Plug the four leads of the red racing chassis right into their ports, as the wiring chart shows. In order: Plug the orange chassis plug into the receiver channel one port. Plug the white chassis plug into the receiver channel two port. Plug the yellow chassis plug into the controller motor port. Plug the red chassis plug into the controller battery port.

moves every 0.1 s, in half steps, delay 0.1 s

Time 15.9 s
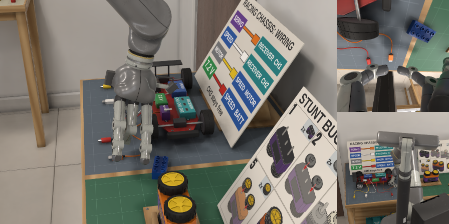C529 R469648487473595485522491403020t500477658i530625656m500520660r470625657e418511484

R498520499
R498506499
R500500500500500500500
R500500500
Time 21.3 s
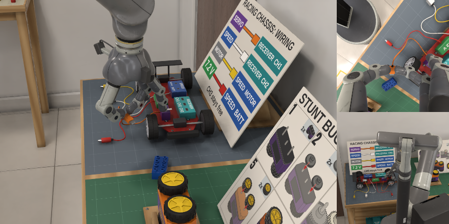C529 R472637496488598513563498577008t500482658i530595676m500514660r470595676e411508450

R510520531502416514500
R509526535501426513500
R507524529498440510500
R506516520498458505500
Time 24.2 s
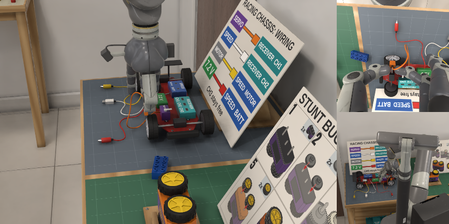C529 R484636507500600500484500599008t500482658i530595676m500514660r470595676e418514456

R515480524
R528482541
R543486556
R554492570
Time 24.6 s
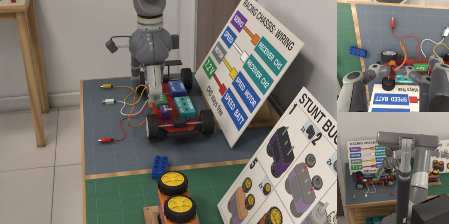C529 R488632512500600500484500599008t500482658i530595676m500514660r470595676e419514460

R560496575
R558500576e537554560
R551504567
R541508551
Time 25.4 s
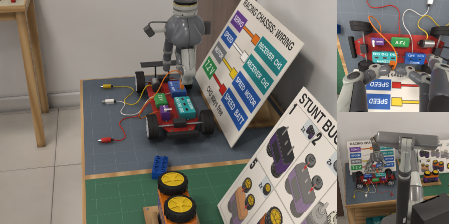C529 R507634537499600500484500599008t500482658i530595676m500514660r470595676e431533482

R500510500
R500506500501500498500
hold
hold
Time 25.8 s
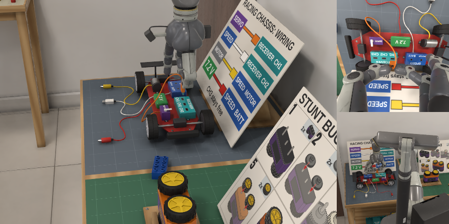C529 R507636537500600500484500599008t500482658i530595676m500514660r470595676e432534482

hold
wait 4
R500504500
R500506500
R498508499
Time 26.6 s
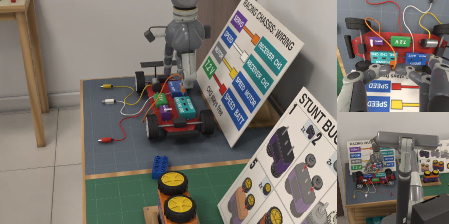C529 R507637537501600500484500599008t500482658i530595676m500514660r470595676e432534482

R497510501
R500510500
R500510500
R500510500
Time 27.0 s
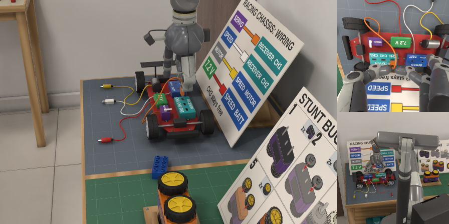C529 R507639537500600500484500599008t500482658i530595676m500514660r470595676e432535482

R500510500
R500508500
R498510499
R497512501
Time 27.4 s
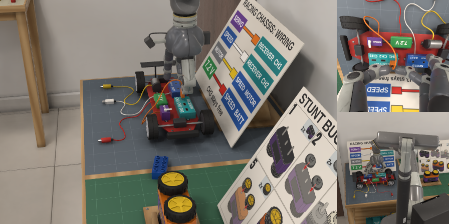C529 R507640537501600500484500599008t500482658i530595676m500514660r470595676e433536482

R497516501499500502500
R498518499
R498518499
R498518499
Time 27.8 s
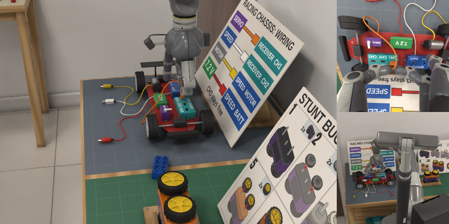C529 R507642537500600500484500599009t500482658i530595676m500514660r470595676e433537482

R498520499
R498516499
hold
hold
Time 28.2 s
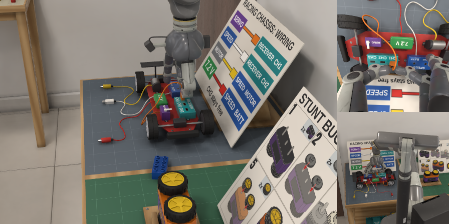C529 R507643537500600500484500599009t500482658i530595676m500514660r470595676e433537482

R498508499
R498504499t500508496m500489495
R498502499t500503499m500496499
Rt500499500m500501500
Rt500498500m500502500
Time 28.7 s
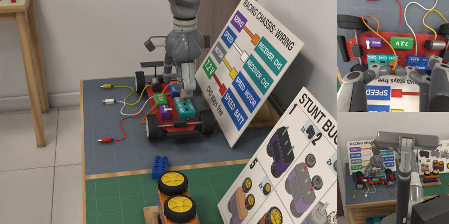C529 R507643537500600500484500599009t500482658i530595676m500514660r470595676e433537482

hold
R498502499m500501500
hold
R500494500
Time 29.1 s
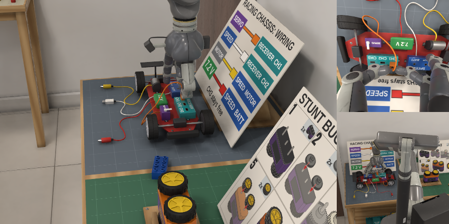C529 R507643537500600500484500599012t500480658i530595676m500516660r470595676e433537482

R500486500t500501500
R500470500i500509496m500501500r500508496
R497458501500502500500t500497500i500517491m500505500r500517491
R492448503501512498500i500518489r500517491e488470492
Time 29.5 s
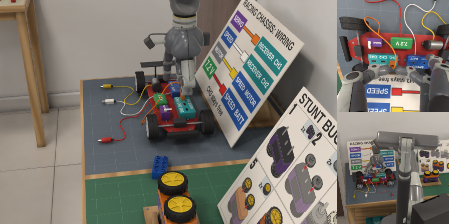C529 R507640537500600500484500599012t500481658i530596676m500516660r470596675e432535482

R486448507501526498500i500514491r500516490e483464490
R474462508502546496500i500512491r500514489e480458495
R464480512501564494500i500511491r500511491e476452505
R458494516499576493500e465442530
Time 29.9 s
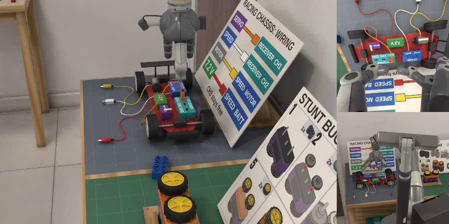C529 R503630538502600501505499600019t500478658i530617663m500520660r470617664e428527481

R457502518499582493500r500504497e453438560
R454504519499584493500i500505496e445442578
R454504519497584492500e444454586
R455502517494584493500e452470577
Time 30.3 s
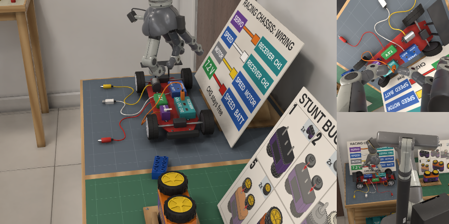C529 R494630542508600497562498578020t500478658i530621660m500520660r470625657e419514492

R457504518494584493500e463484562
R457506518494586495500
R454504519493588497500
R453506521492586499500
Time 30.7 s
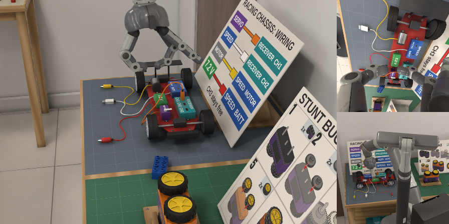C529 R484630546507599487597496523020t500477658i530625657m500520660r470625657e410510507

R455506522491588500500
R456508520491588500500
R456510520490586502500
R455520517491584505500
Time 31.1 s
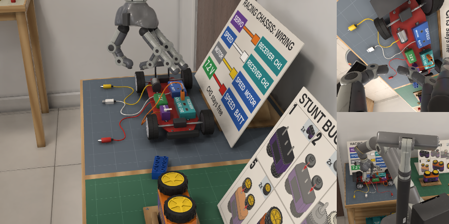C529 R473632550497598480589494456020t500477658i530625657m500520660r470625657e406512517

R455534517493580506500
R458550516494572504500
R458564516496564505500
R464566512498552505500
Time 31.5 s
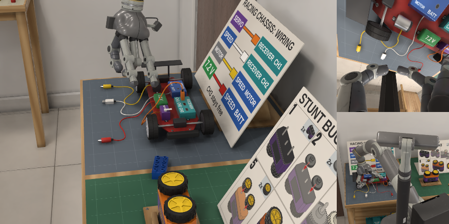C529 R463639554481596481547492412020t500477658i530625657m500520660r470625657e406518524

R474556508498538504500
R484538506499522502500e513516501
R490522502500510500500
R497508501
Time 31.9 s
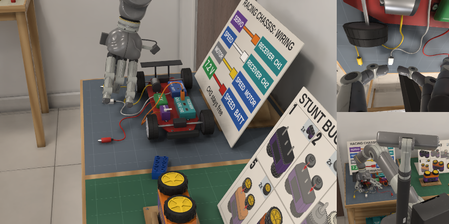C529 R457651556473595486518491402020t500477658i530625657m500520660r470625657e409524526

hold
R500500500502500501500
hold
R501500498500500500500
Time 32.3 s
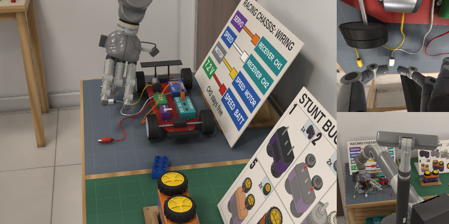C529 R456652557473595487517491402020t500477658i530625657m500520660r470625657e410524526

hold
hold
R500504500
R500510500500502500500
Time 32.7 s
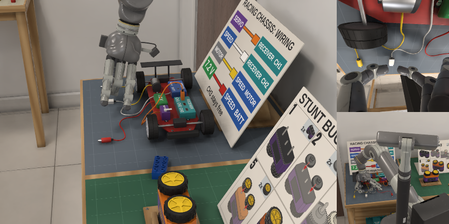C529 R456652557473595487517491402020t500477658i530625657m500520660r470625657e410524526

R500516500500504500500
R503522499
R503526499500504500500
R503524499
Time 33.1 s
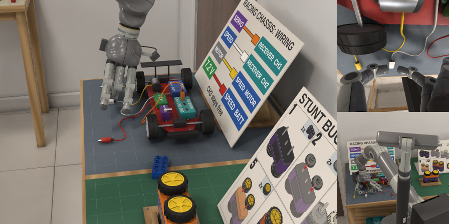C529 R456656557472595487515491402020t500477658i530625657m500520660r470625657e411526527

R501518498500502500500
R501512498
hold
hold
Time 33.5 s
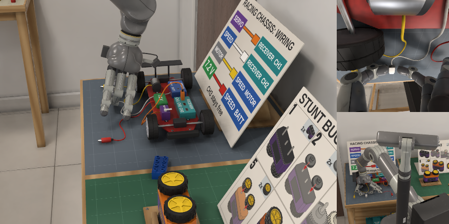C529 R457660556472595488513491401020t500477658i530625657m500520660r470625657e412529527

Rt500504500m500496500
Rt500505500m500495500
Rt500505500m500495500
Rt500504500m500495500
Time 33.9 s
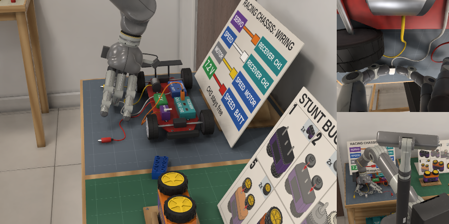C529 R457660556472595488513491401013t500481658i530625657m500517660r470625657e412529527

R500500500t500503500m500495500
Rt500499499i500499500m500498499
Rt500501498i500497503m500496497r500498502
Ri500493506r500495504
Rt500503498i500492506m500495498r500493506
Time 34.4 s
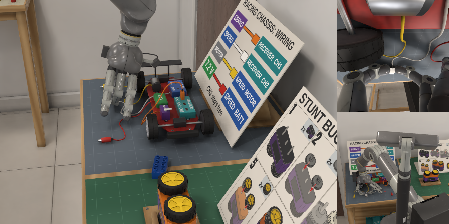C529 R457660556472595488513491401010t500482658i530623658m500515660r470624657e412529527

Ri500494505r500494505
Rt500504499i500497502m500495498r500492506
Rt500504498i500499501m500494497r500493505
Rt500505498i500498502m500493497r500492505
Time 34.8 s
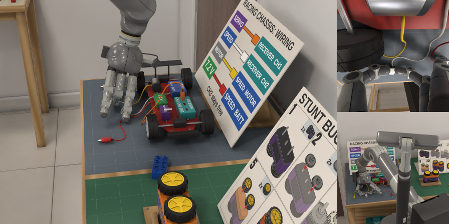C529 R457660556472595488513491401009t500482657i530613666m500514659r470617664e412529527

Ri500498501m500492497r500492505
R500498500t500506497i500498501m500491496r500493504
R500492500r500494504
R500482500501496498500t500507497i500496503m500489495r500495503
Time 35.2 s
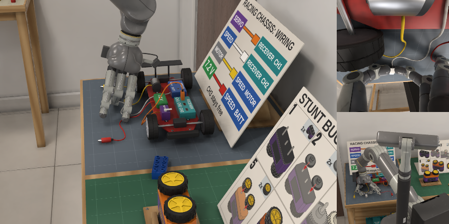C529 R457660556472595488513491401009t500482658i530612667m500514660r470607670e412529527

R500468500501488498500t500508496i500495503m500489494r500496502
R499446502502472496500m500488493
R500428504502456495500t500509496i500498501m500487493r500497501
R498416505506436492500t500509495i500496502m500486492r500497501
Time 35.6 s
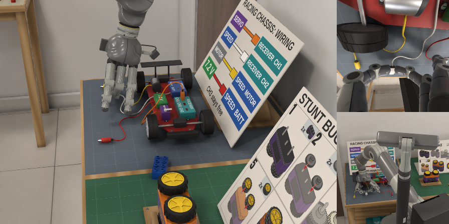C529 R457653556475596486524492403009t500482658i530606671m500514660r470601673e409523527

R498414505509422491500t500510495i500495503m500485492r500496502
R498428504509416491500
R500448504510414493500i500495502r500497502
R500470504511414496500
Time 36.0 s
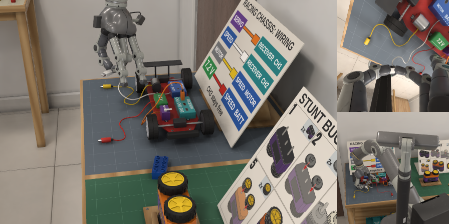C529 R457635557492598483572493431008t500483658i530602673m500514661r470598675e399508522

R501484503512414497500
R501492503513416499500i500496502m500485491r500498500e502476451
R501494503514416502500e513484447
R504494502514414504500
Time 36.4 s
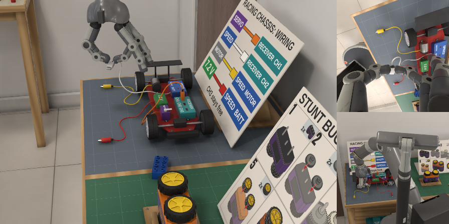C529 R457631559504600491599495490008t500483658i530598675m500514661r470595676e397501513

R504494502513414506500
R503494503511414509500
R505494504510416511500
R505496504509418513500
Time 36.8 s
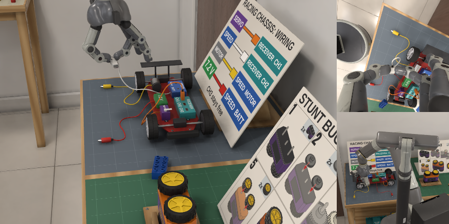C529 R458629560502600503584497555008t500483658i530595676m500514661r470594676e402500502

R505496504507418514500
R507500508505420513500
R508508512503424512500
R511526520501434512500
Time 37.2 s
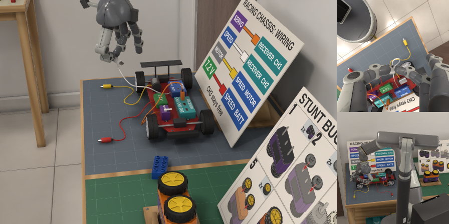C529 R459628561489599505534499594008t500483658i530595676m500514661r470594676e411506495

R514542528498448510500
R516552533498462505500
R516552533498474504500
R511540525499484502500
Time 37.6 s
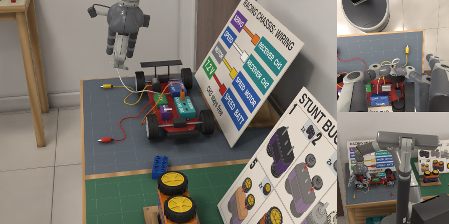C529 R462636567480598498493500600008t500483658i530595676m500514661r470594676e420520502

R506528516500490500500
R503512508
hold
hold
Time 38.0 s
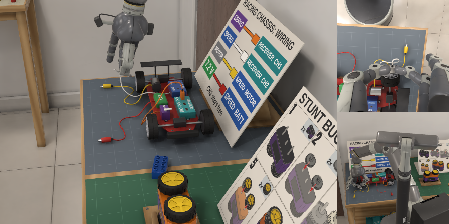C529 R463643570479598496484501599008t500483658i530595676m500514661r470594676e423527506

hold
R506498501502500501500
R511496500
R513492501
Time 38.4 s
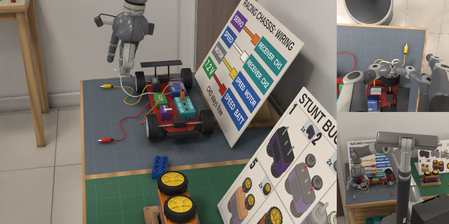C529 R464643571479598497484500599008t500483658i530595676m500514661r470594676e423527506

R513488501499500497500e502502496
R512486503501500492500
R513486501502500490500
R511488500503500488500
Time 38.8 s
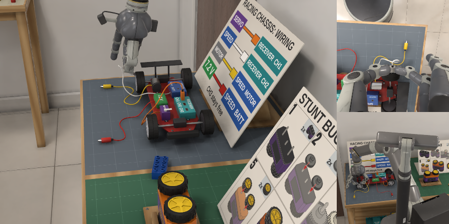C529 R467641571482598497484500599008t500483658i530595676m500514661r470594676e423527505

R510490502501500487500
R512490503500498489500
R512492503502498490500
R513494501503500488500
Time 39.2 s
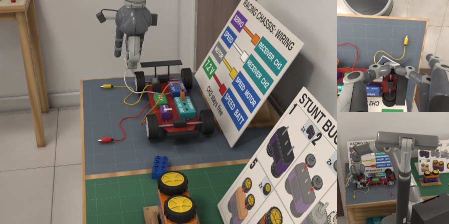C529 R469638571490600498483500599008t500483658i530595676m500514661r470594676e421523505

R514494502501500487500
R510496502502500490500
R508498501501500494500
R505494498500500496500
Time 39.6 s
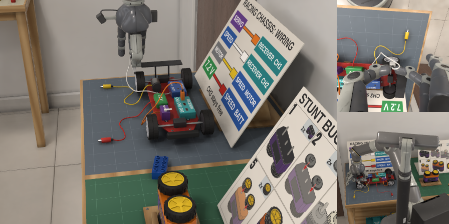C529 R472637572498600500483500599008t500483658i530595676m500514661r470594676e419520504

R500490500
R498476499
R499462497
R504452491
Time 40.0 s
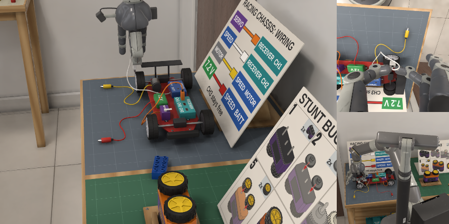C529 R473634572501600500483500599008t500483658i530595676m500514661r470594676e418518504

R513450480
R530458463
R546472446
R560486430
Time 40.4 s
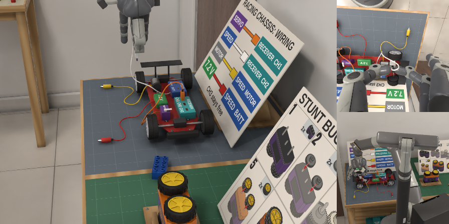C529 R476624567501600500483500599008t500483658i530595676m500514661r470594676e416513500

R568496421
R570500417
R570498417
R569500419
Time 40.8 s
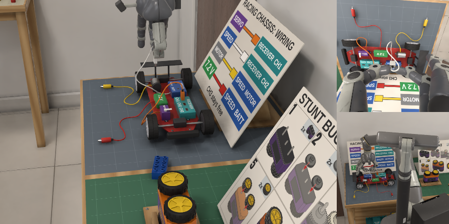C529 R491622550500600500483500599008t500483658i530595676m500514661r470594676e420515493

R565504424
R555516437e526532472
R541530453
R524540471
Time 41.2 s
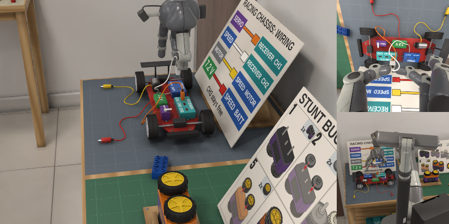C529 R505623534500600500483500599008t500483658i530595676m500514661r470594676e425521486

R509544489
R503540497
R501532498
R500522500
